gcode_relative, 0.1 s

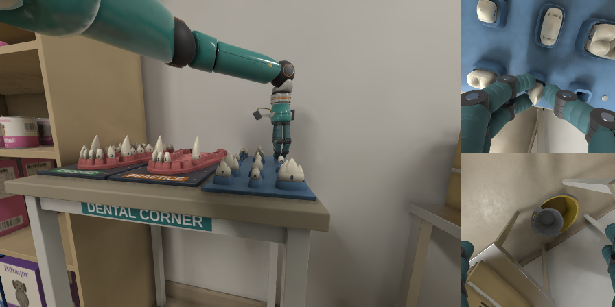R 433 -72 196, 0 0 -100, 0 100 0, 126, tips 0 -75 146, 12 74 147, -12 74 147. L 606 307 21, 0 -1 -100, 72 70 0, 8, tips 0 13 146, 12 -11 147, -12 -13 147. Base. Head 46 8. Camera 159 66 88, 69 71 -14, 72 -70 0

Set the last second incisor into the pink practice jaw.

T2 G91 G1 X0.0 Y0.1 Z3.9 A0.0 B0.0 C0.0 S0.0
T2 M100 (thumb) 0.0 -1.9 1.0
T2 M100 (index) 0.0 1.1 0.9
T2 M100 (middle) 0.0 2.0 0.9
